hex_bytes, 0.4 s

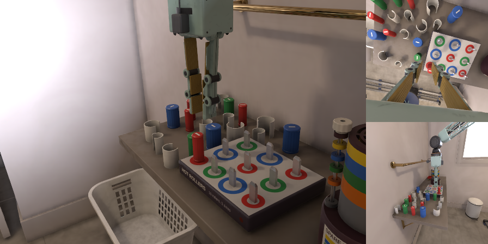R 26 276 704, -2 100 -1, 60 0 -80, 35. Camera 439, -3 41 91, 100 7 0

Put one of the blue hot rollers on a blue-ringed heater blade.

AAF6269A57FF8368F3B1A
